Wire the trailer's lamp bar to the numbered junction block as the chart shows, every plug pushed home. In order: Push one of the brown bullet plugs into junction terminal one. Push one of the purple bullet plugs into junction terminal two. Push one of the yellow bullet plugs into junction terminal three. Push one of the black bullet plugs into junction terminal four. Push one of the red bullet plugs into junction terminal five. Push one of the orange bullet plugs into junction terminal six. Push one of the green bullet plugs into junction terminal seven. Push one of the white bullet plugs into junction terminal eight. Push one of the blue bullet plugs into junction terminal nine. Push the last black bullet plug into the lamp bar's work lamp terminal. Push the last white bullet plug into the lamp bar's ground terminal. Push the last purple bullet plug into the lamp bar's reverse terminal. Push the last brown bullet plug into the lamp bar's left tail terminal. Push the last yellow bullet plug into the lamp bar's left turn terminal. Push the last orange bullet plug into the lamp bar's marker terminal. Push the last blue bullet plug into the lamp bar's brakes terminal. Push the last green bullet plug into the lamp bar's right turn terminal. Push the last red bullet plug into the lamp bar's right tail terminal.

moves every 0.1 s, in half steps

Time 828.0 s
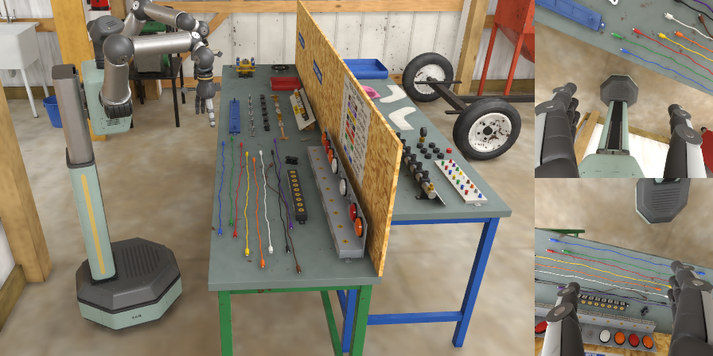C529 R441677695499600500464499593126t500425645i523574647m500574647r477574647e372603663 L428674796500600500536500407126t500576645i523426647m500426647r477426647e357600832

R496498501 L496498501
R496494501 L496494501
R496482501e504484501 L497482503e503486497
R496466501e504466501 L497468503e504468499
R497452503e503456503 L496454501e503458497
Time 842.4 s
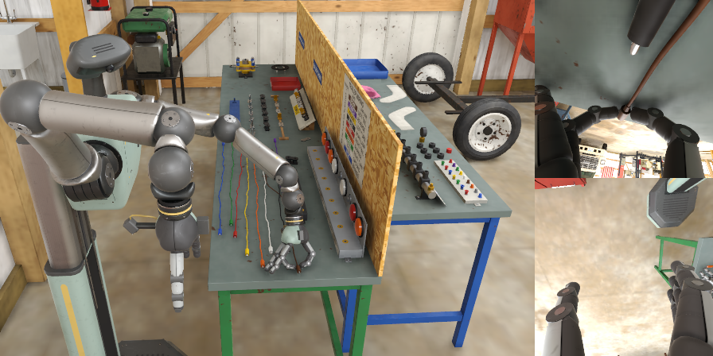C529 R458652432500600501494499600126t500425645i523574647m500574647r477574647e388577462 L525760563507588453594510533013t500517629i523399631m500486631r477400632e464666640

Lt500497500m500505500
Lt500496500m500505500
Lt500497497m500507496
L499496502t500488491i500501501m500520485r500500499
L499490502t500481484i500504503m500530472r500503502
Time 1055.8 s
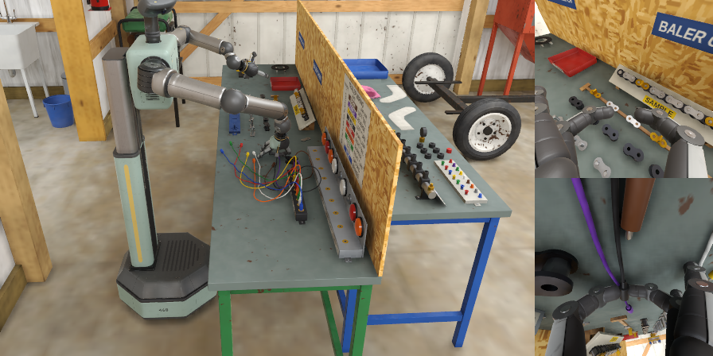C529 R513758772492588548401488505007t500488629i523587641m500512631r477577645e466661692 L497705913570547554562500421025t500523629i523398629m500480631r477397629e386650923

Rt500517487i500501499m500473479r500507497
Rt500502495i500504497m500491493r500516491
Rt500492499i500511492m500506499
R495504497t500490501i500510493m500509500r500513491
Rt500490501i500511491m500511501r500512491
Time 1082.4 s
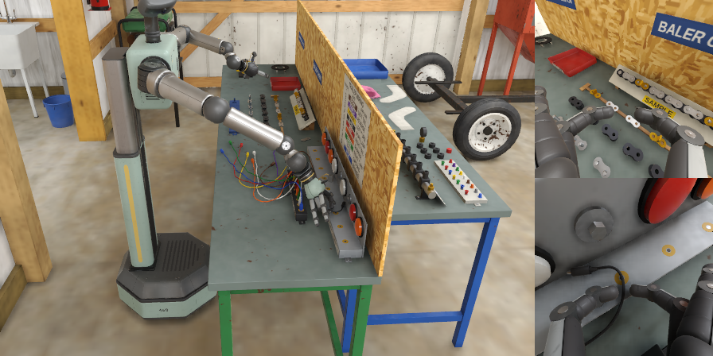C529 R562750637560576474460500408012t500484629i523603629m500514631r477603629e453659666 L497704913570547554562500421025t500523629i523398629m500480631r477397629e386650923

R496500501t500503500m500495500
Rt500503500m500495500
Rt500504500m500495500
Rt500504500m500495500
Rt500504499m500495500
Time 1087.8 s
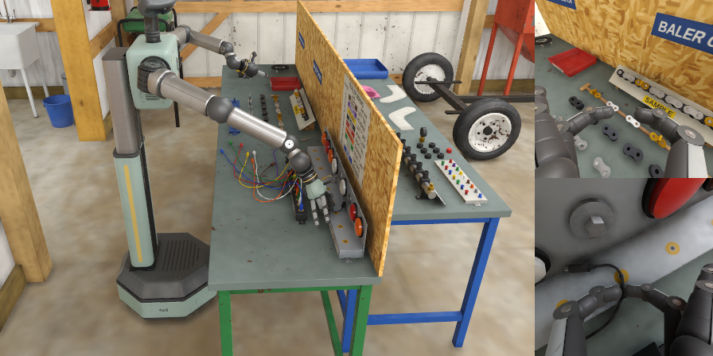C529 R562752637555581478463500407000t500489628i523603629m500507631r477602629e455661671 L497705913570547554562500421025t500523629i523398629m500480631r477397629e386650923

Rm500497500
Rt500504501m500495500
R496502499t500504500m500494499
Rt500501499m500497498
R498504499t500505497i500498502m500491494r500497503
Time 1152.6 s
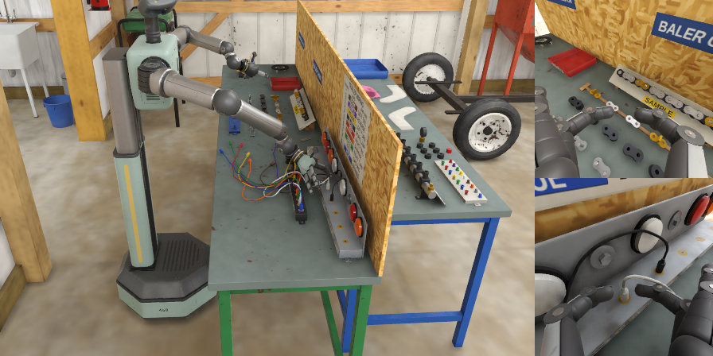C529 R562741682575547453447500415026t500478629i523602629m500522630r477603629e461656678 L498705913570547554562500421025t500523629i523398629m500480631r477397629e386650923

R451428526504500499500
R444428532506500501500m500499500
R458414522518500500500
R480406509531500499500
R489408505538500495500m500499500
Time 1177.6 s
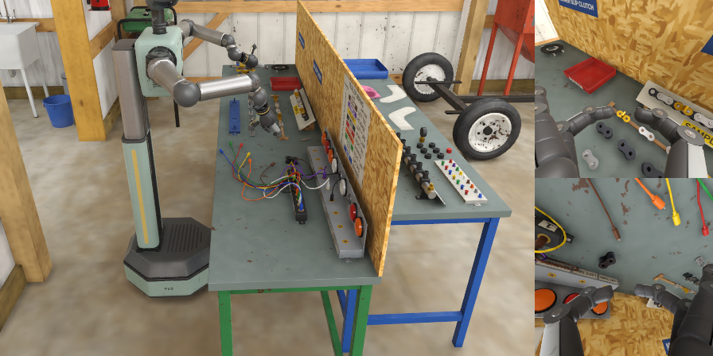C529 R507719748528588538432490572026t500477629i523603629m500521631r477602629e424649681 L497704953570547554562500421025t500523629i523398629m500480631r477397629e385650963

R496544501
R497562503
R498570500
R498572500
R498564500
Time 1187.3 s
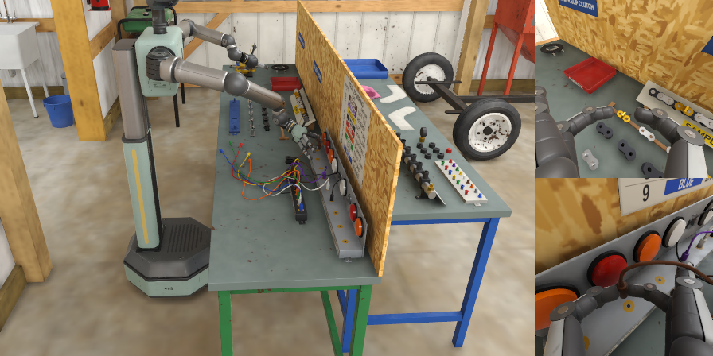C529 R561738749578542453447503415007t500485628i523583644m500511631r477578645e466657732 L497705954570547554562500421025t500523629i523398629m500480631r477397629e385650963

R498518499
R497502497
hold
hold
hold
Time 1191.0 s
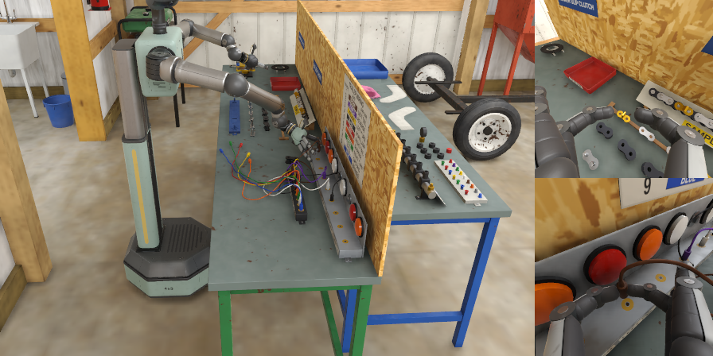C529 R560740748578542453448502415007t500485628i523583644m500511631r477578645e466658733 L497705954570547554562500421025t500523629i523398629m500480631r477397629e385650963

R497514497
R497530495
R497532495
R497524497
R496520499
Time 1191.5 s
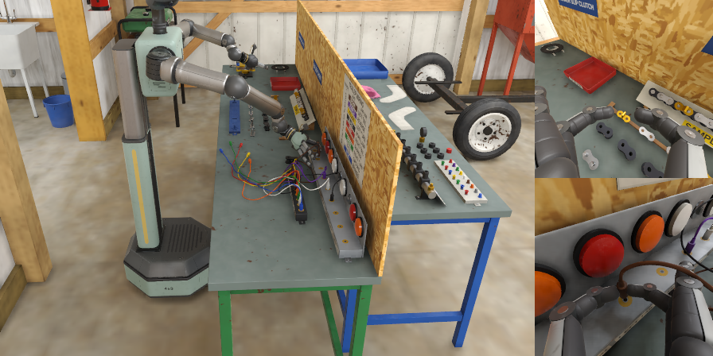C529 R560746748578542453448502415007t500485628i523583644m500511631r477578645e467662735 L497705954570547554562500421025t500523629i523398629m500480631r477397629e385650963

R498514499
R498510499
R498510499t500514492m500477484
R498514499t500516490m500474480
R498512499t500518488m500471476
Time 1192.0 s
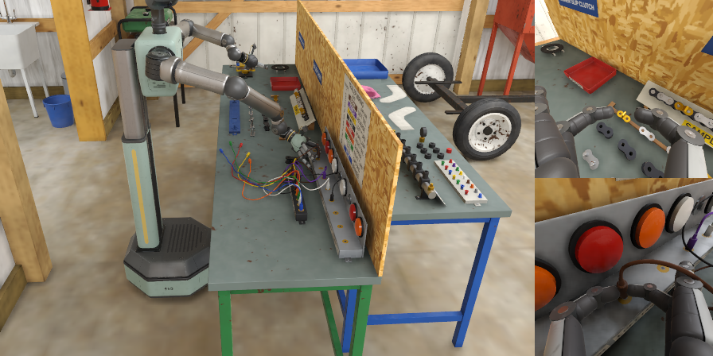C529 R560748748578541453447503415007t500486628i523583644m500511631r477578645e467663736 L497705954570547554562500421025t500523629i523398629m500480631r477397629e385650963

Rt500520486m500468472
R496508501t500522484m500466469
Rt500523483m500465467
hold
Ri500505497
R498506499t500517488i500511493m500471477r500506497
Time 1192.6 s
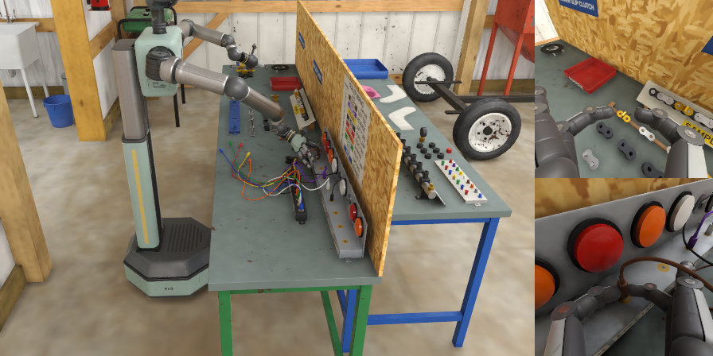C529 R560749748578541453448503415007t500487629i523584643m500511632r477578645e467663736 L497705954570547554562500421025t500523629i523398629m500480631r477397629e385650963

R498504499t500505496i500515489m500489491r500516490
R498502499t500495500i500512491m500504498r500518489
R498500499t500494501m500507499
Rt500493501m500508500r500511492
R497494497t500496501i500506496r500508494
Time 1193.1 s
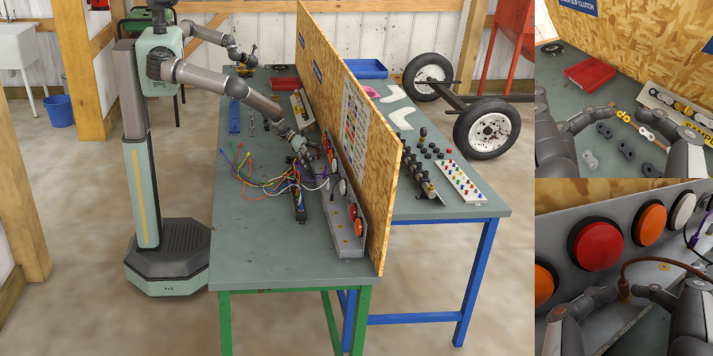C529 R560749748578542453448502415019t500481629i523593637m500518630r477598633e467663736 L497705954570547554562500421025t500523629i523398629m500480631r477397629e385650963

R495486497501500504500m500501500r500506495
R498480499501500506500t500501500
R500476498502502508500t500501500i500506494
R497478497502502508500
R497486497i500505496
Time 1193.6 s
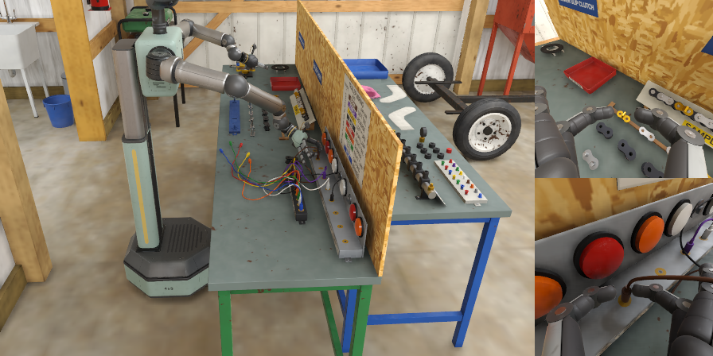C529 R560744748575547453447500415019t500481629i523601630m500518630r477603629e467660734 L497705954570547554562500421025t500523629i523398629m500480631r477397629e385650963

hold
Ri500502498
hold
Ri500499500
Ri500503498
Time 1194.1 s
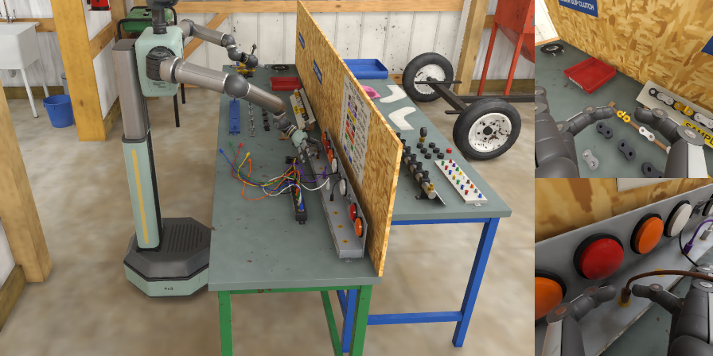C529 R560744747575547453447500415019t500481629i523600632m500518630r477603629e467659734 L497705954570547554562500421025t500523629i523398629m500480631r477397629e385650963

hold
Rt500502500i500502498m500498500
R497498495t500505500i500501499m500495500
R496498493
R496498493t500504500m500495500
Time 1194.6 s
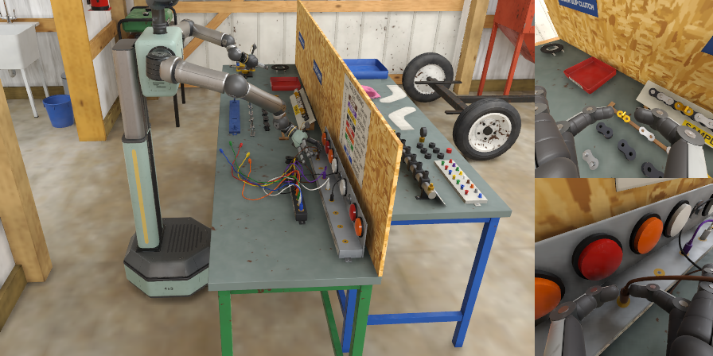C529 R560744747575547453447500415011t500485629i523603629m500514630r477603629e466659734 L497705954570547554562500421025t500523629i523398629m500480631r477397629e385650963

R496500493t500500499m500499499
Rt500504497i500497503m500492496r500497503
Rt500501500i500500501m500499500r500499500
Rt500501499m500497499
R498500499t500507496i500498502m500489494r500498502
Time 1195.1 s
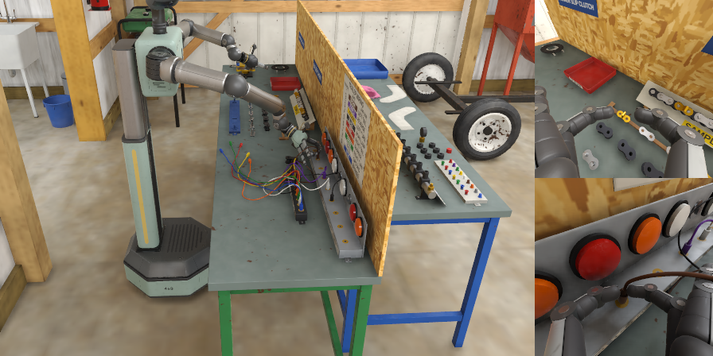C529 R560744746575547453447500415007t500486628i523601630m500511630r477599632e466659733 L497705954570547554562500421025t500523629i523398629m500480631r477397629e385650963

Rt500512493i500495504m500482488r500497503
R499500502t500511494i500492506m500483490r500495504
R499500504t500509496i500493506m500487493r500493505
R497502503t500505499i500493505m500492497r500493505
R496504501t500502501i500493504m500497500r500494504
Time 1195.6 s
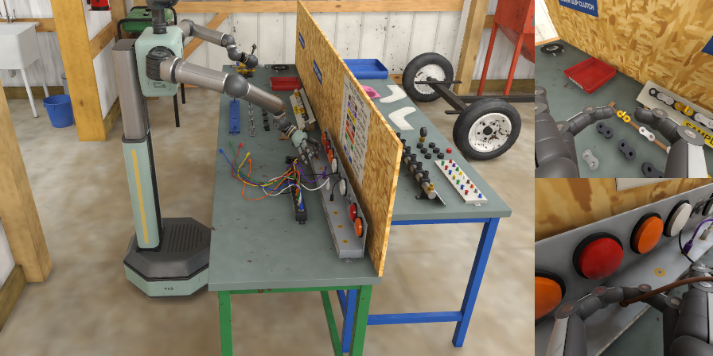C529 R560744747575547453447500415000t500492626i523592638m500504627r477591638e467660734 L497705954570547554562500421025t500523629i523398629m500480631r477397629e385650963

R498508499t500501501i500493504m500498500r500494504
R497514497t500500501i500493504m500499501r500495503
R499514496t500500501i500494503m500500501r500498501
R497512497i500499500r500501499
R496510499t500499501i500510494m500503501r500509494
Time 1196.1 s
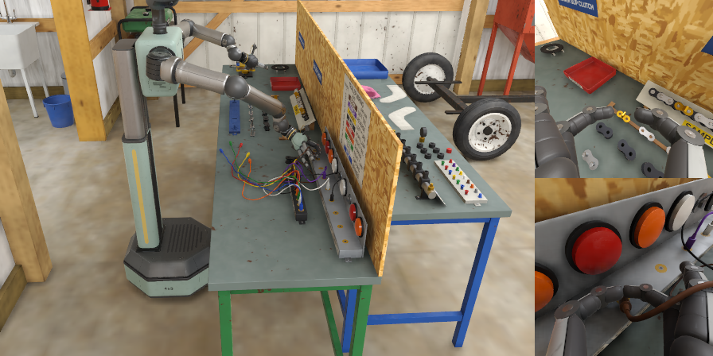C529 R560748747575547453447500415000t500490628i523584642m500506630r477587641e467661735 L497705954570547554562500421025t500523629i523398629m500480631r477397629e385650963

R498506499t500497501i500515491m500506501r500513491
R499500496i500513491m500505501r500512491
R499494496t500497500i500510492r500508493
R498492499t500498500i500504496r500505496
hold
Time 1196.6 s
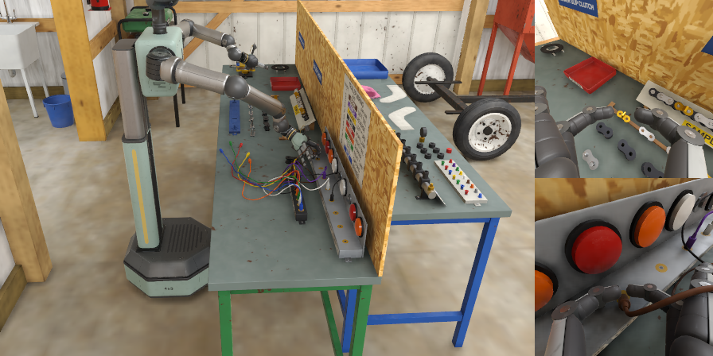C529 R560748747575547453447500415006t500487629i523599633m500511631r477599632e467661735 L497705954570547554562500421025t500523629i523398629m500480631r477397629e385650963

R498496499i500504496
Ri500504496
Ri500504496
hold
hold
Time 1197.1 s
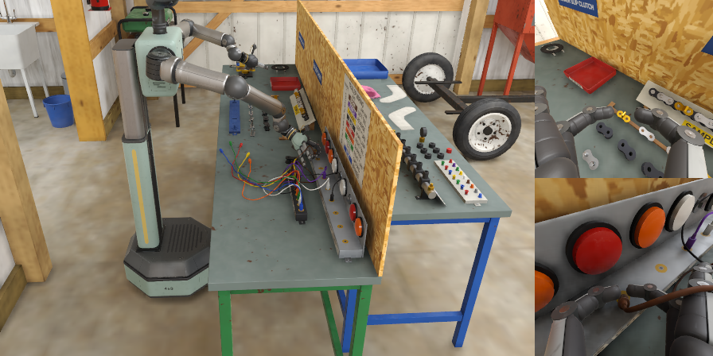C529 R560747747575547453447500415006t500487629i523598634m500511631r477601631e467661735 L497705954570547554562500421025t500523629i523398629m500480631r477397629e385650963

Rt500498500i500507494m500503500r500502498
Rt500494500m500506500
Rt500491500i500504496m500509500
Rr500503497
Rr500503497
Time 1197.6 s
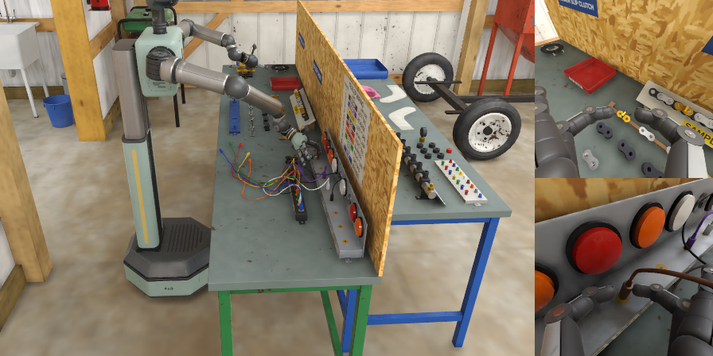C529 R560748747575547453447500415022t500479629i523602629m500519631r477601631e467661735 L497705954570547554562500421025t500523629i523398629m500480631r477397629e385650963

hold
hold
hold
hold
hold
hold
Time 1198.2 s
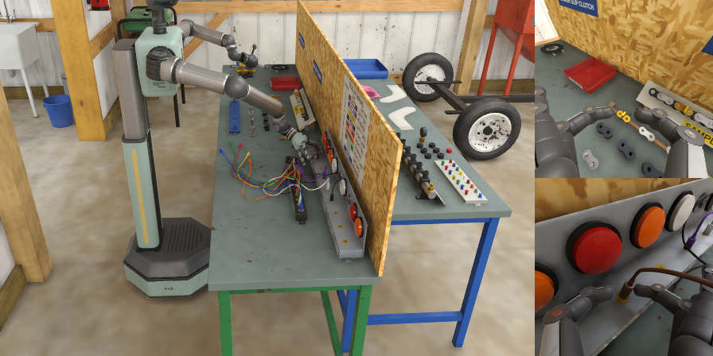C529 R560748747575547453447500415025t500478629i523602629m500520631r477600631e467661735 L497705954570547554562500421025t500523629i523398629m500480631r477397629e385650963

hold
hold
R498498499
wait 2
R497498497510500500500
R497498495520500497500
R498496490524500496500
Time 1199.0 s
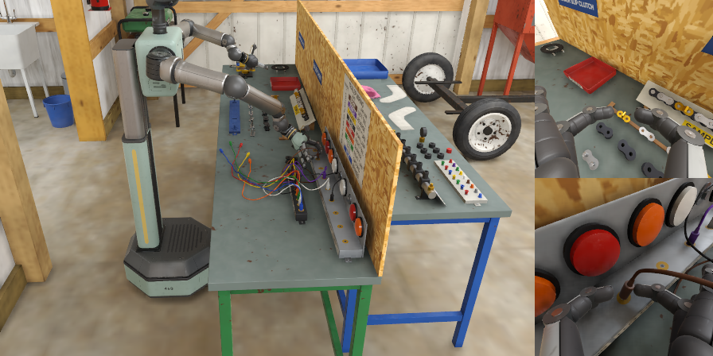C529 R560747747576550458447509416025t500478629i523602629m500520631r477600631e466660732 L497705954570547554562500421025t500523629i523398629m500480631r477397629e385650963

R498498490524498498500
R498496490524498496500
R496498493524500496500
R496500493524500496500
R498498492524500496500
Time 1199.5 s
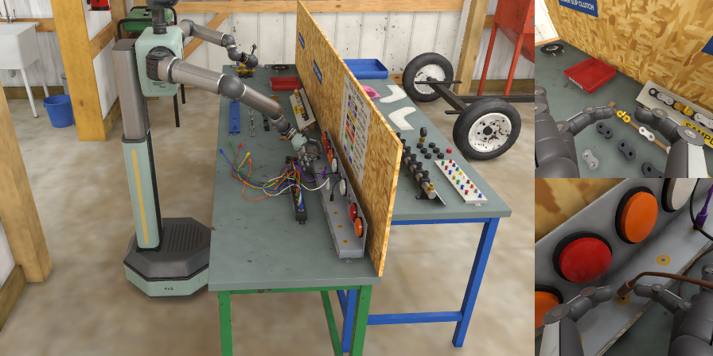C529 R560747745577556470448529420025t500478629i523602629m500520631r477601631e462657722 L497705954570547554562500421025t500523629i523398629m500480631r477397629e385650963

R498498490524500496500r500504496
R496498493522500497500
R497498495514500499500r500505495
Rr500503496
hold
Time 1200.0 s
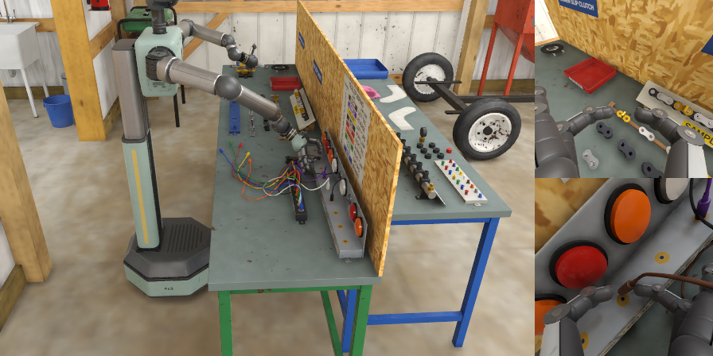C529 R560747744578558477448539424025t500478629i523602629m500520631r477602630e460655716 L497704953570547554562500421025t500523629i523398629m500480631r477397629e385650963

Rr500500499
hold
Rt500502500m500498499r500502497
Rt500505500m500495499r500502498
Rm500495500r500502498
Rt500504500m500495500
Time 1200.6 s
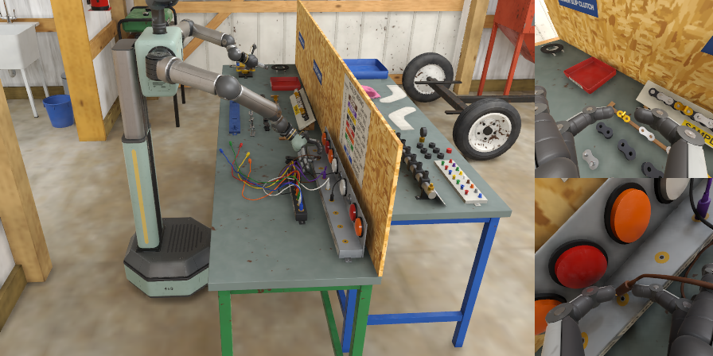C529 R560747745578558477448539424018t500481629i523602629m500517630r477601631e460655716 L497705953570547554562500421025t500523629i523398629m500480631r477397629e385650963

Rt500503500m500495500
Rt500503500m500495500
Rt500503500m500495500
Rt500504500m500499500
Rt500504500m500501500
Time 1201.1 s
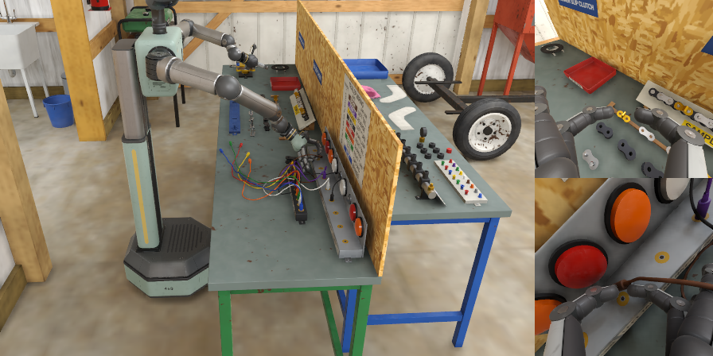C529 R560747745578558477448539424009t500485629i523602629m500512631r477601631e460655716 L497705954570547554562500421025t500523629i523398629m500480631r477397629e385650963

Rt500504500
Rt500504500
Rt500504500
Rt500504500
Rt500504500
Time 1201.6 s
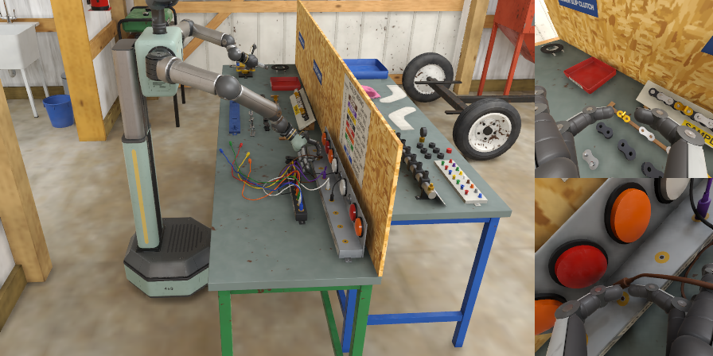C529 R560747745578558477448539424005t500490629i523602629m500513631r477601631e460655716 L497705954570547554562500421025t500523629i523398629m500480631r477397629e385650963

Rt500504500
Rt500504500
Rt500504500
Rt500504500
Rt500502499m500499499
Rt500507494i500498502m500485491r500500499
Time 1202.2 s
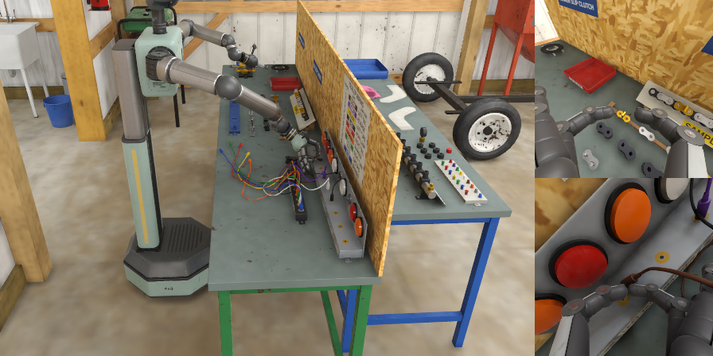C529 R560747745578558477448539424000t500496629i523602629m500513631r477601631e460655716 L497705954570547554562500421025t500523629i523398629m500480631r477397629e385650963

Rt500515487i500496504m500473480r500497502
Rt500520481i500494505m500468471r500494505
Rt500519483i500494505m500469473r500493506
Ri500494505r500493505
Ri500494505m500469474r500493505
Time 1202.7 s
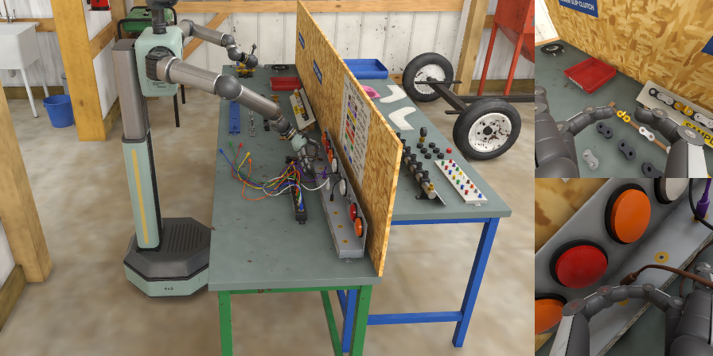C529 R560746745578559477448539424000t500498627i523596635m500509628r477596635e460655717 L497704954570547554562500421025t500523629i523398629m500480631r477397629e385650963

Rt500519483i500493505r500493505
Rm500469473
R500500498
R499496496i500496502
R498492492i500496503r500493505
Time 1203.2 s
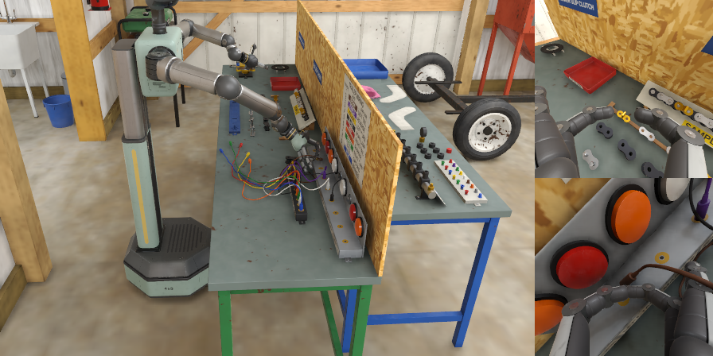C529 R560746744578559477448539424000t500498627i523588640m500509629r477593637e460655716 L497705954570547554562500421025t500523629i523398629m500480631r477397629e385650963

R498488492i500495503r500494504
R498484499492500500500r500496502
R499484504482500500500i500501499r500499501
R500486508476500502500i500500499r500498501
R500486508476500504500i500499500r500497502
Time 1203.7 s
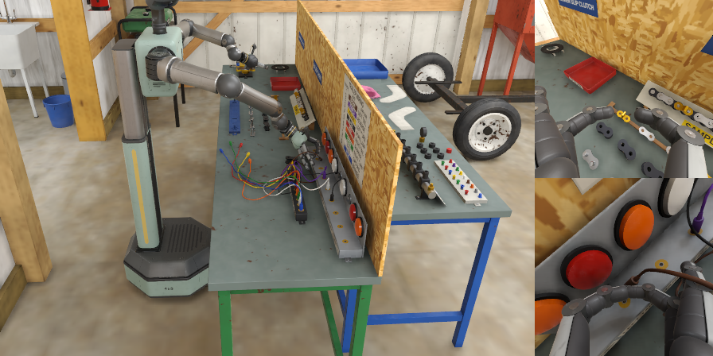C529 R560743745577556471448530420000t500498627i523585642m500509629r477588641e461654719 L497704953570547554562500421025t500523629i523398629m500480631r477397629e385650963

R499486506476500504500i500497502r500498501
R499486506476500502500i500495502r500498501
R497486507476500502500i500496502
R498486509476500504500i500498501r500499501
R500488508476500504500i500498501r500498501
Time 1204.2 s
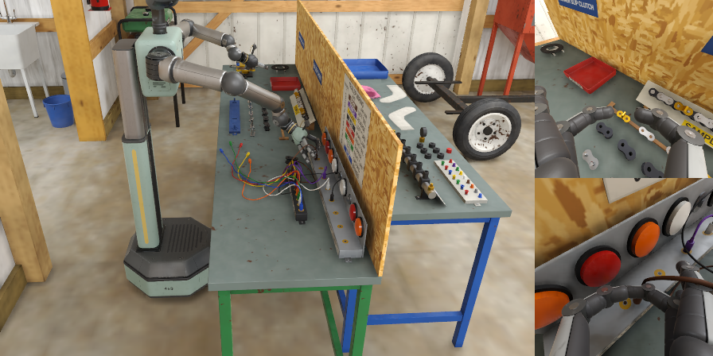C529 R560740747576550459448510415000t500498627i523580644m500509629r477585643e465655728 L497705953570547554562500421025t500523629i523398629m500480631r477397629e385650963

R499488506478502503500r500499500
R497492503486502501500i500499500r500502498
Ri500499500r500500499
R497498497500500500500r500497501
Rr500495502
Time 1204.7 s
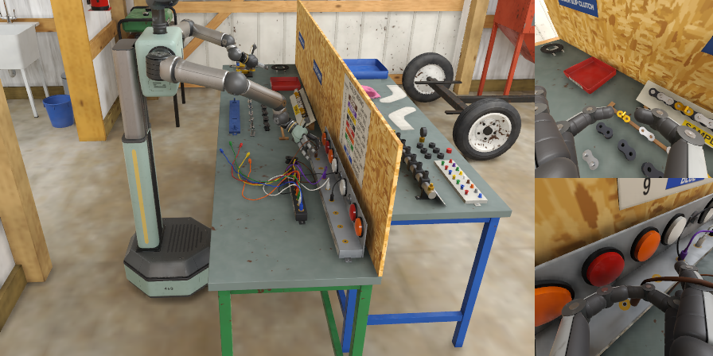C529 R560739748575547453447500415000t500498627i523578645m500509629r477583643e467656732 L497705954570547554562500421025t500523629i523398629m500480631r477397629e385650963

R500498498r500495502
hold
Rr500498501
hold
R498498499502500500500
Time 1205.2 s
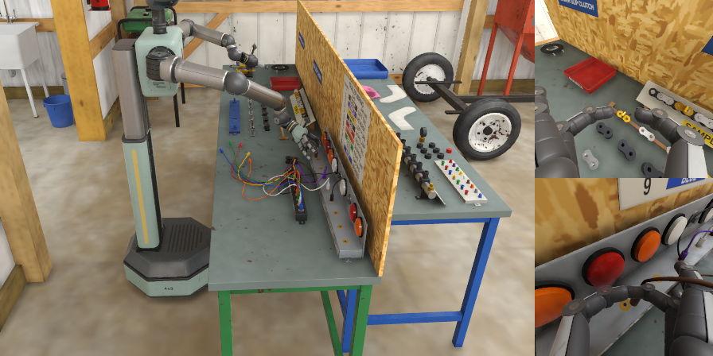C529 R560738748575547453447500415000t500498627i523578645m500509629r477578645e467656733 L497705954570547554562500421025t500523629i523398629m500480631r477397629e385650963

R496498499515500492500
R494498499525500484500
R491498498530500481500
R492498500532500480500
R492496500532498480500
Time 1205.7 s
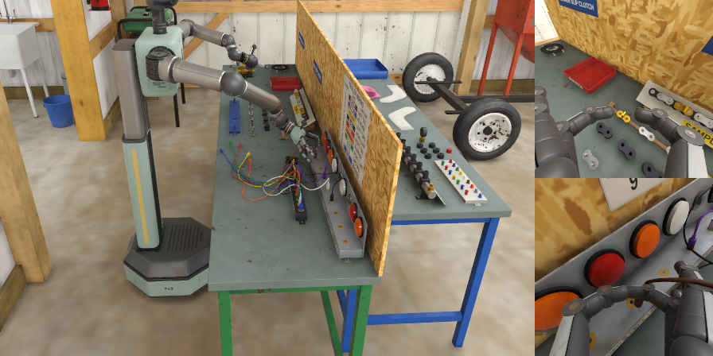C529 R559738748581546463449525418000t500498627i523578645m500509629r477578645e464654724 L497705953570547554562500421025t500523629i523398629m500480631r477397629e385650963

R492492502530498481500
R494490501530500481500
R494492501530500481500
R496492499529498483500e485502471
R496490499523498486500e483512471
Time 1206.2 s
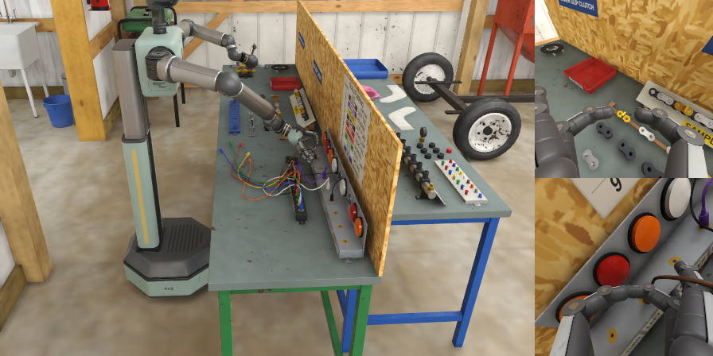C529 R558736750589539476456556430000t500498627i523578645m500509629r477578645e460652716 L497705954570547554562500421025t500523629i523398629m500480631r477397629e385650963

R495494497514500490500e490510484
hold
hold
hold
hold
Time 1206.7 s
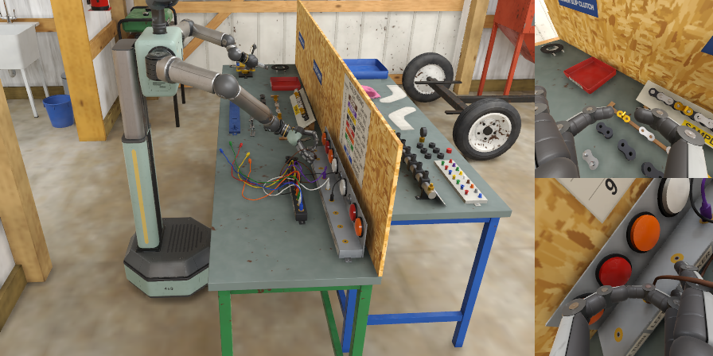C529 R558735749590537478458562433000t500498627i523578645m500509629r477579645e458653714 L497705954570547554562500421025t500523629i523398629m500480631r477397629e385650963

hold
R500498500
hold
hold
hold
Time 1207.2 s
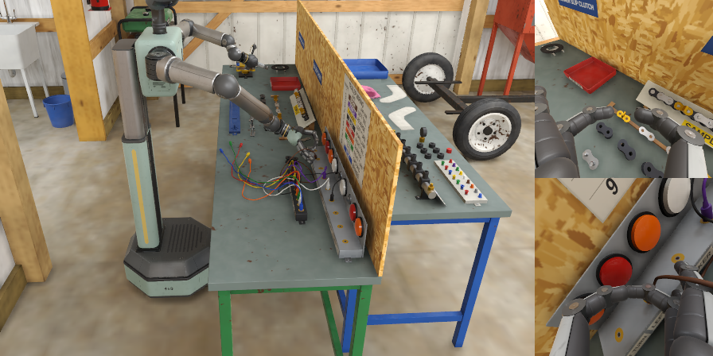C529 R558735750590537478458561433000t500498627i523578645m500509629r477579644e458653714 L497705953570547554562500421025t500523629i523398629m500480631r477397629e385650963

R484478504
R467460510500498502500
R453462519498490509500
R443476530493480516500e475482463
R442486532493474522500e470490458
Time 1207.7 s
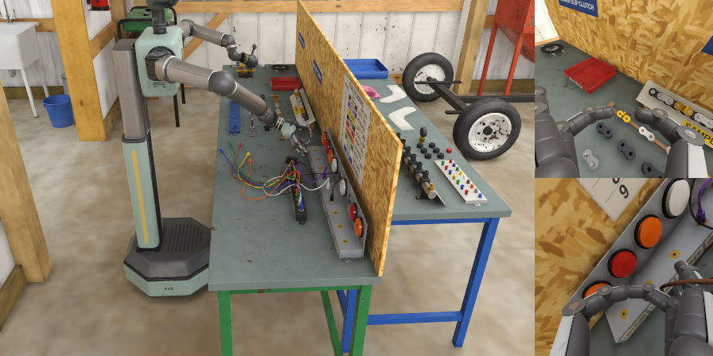C529 R549728754589542484460557429000t500498627i523578645m500509629r477578645e454648707 L497705954570547554562500421025t500523629i523398629m500480631r477397629e385650963

R443492530493474524500e471490464
R449494526493474524500
R451496526493472524500
R452498522493474522500
R451496520493474524500
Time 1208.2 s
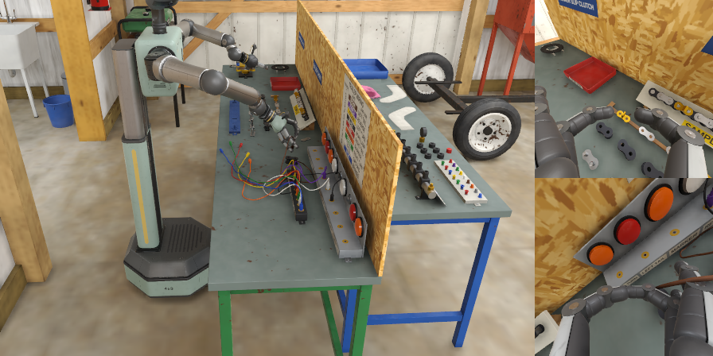C529 R535727763580560502469544416000t500498627i523578645m500509629r477578645e447644699 L497705953570547554562500421025t500523629i523398629m500480631r477397629e385649963

R451498518493474524500
R450498516491472525500
R452500515493474524500
R452502513493474524500
R449506512493474524500e498480500
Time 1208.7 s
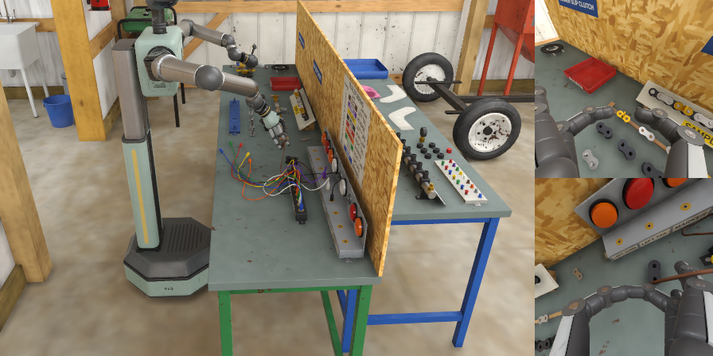C529 R522728768562577516483533407000t500498627i523578645m500509629r477578645e444638696 L497705953570547554562500421025t500523629i523398629m500480631r477397629e385649963

R449508510491474525500e501480504
R451514510491472525500e506484509
R450520508493472524500
R451530503493474524500
R455536500493474524500
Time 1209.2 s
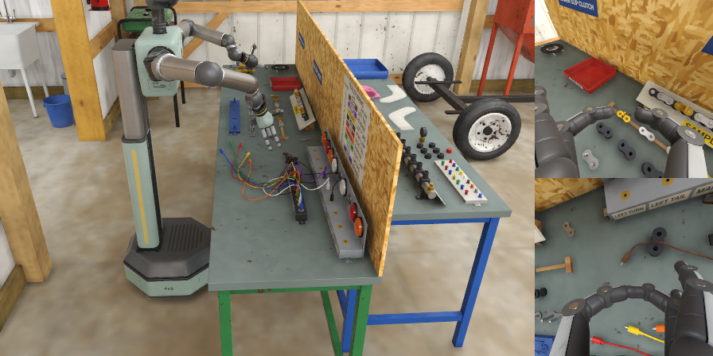C529 R508734771538590523501524403000t500498627i523578645m500509629r477578645e444635697 L497705954570547554562500421025t500523629i523398629m500480631r477397629e385650963

R456546498493474522500t500518483m500470473
R458552497492476520500t500515486i500494502m500473478r500493503e515528511
R462548495495486514500t500511489i500493503m500478483e510534506
R470536495t500507492i500493503m500483488r500493503
R481518496t500504495i500493503m500489492r500493503
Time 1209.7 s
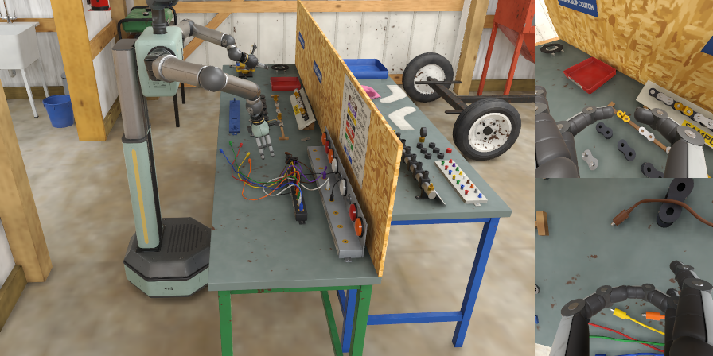C529 R497746770521595523514520403000t500497627i523572647m500508628r477572647e446641698 L497705953570547554562500421025t500523629i523398629m500480631r477397629e385650963

R491506498t500500497i500493502m500495496r500493502
Rt500497500i500494502m500502500r500494502
Rt500496501i500504498m500505502r500504498
R500494498502502501500t500496501i500511496r500511496
R500472498506512507500t500493502i500515494m500506502r500515494
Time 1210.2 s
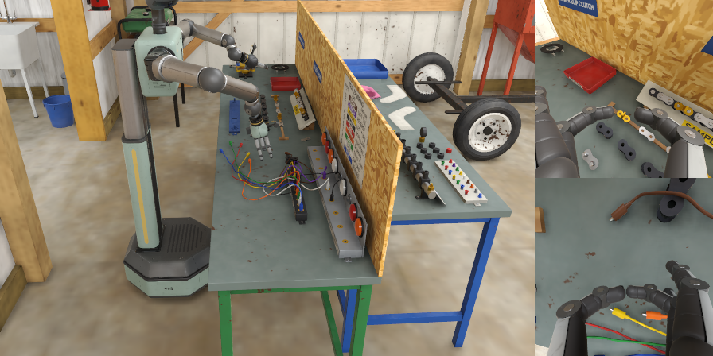C529 R497747770521595524513521403001t500492627i523570648m500511629r477570648e446641698 L497705954570547554562500421025t500523629i523398629m500480631r477397629e385650963

R500450498511522512500t500487502i500520491m500509502r500519491
R502442500516526515500t500484502i500525486m500511502r500519490
R511448502516528515500i500516490m500508501r500514491
R523464503512530518500t500493500i500512491m500504500r500513491
R532478505509530520500i500508494r500511491
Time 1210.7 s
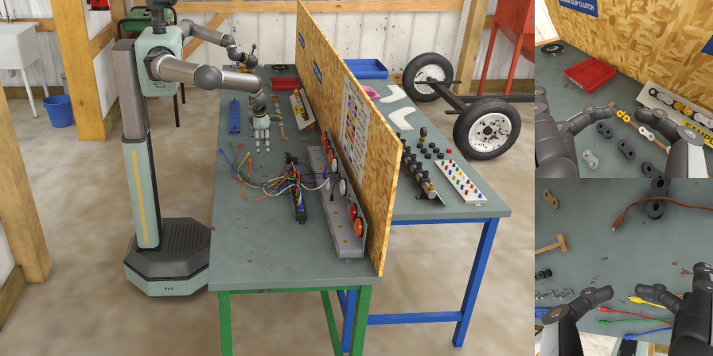C529 R499734770514594531486533407028t500477629i523597634m500522631r477594636e444638696 L497704953570547554562500421025t500523629i523398629m500480631r477397629e385650963

R535492508507530521500
R535496508505530521500t500500501m500499500
R530498505503530520500
R528498504503532520500
R526498504505530519500t500501500i500502498m500499500
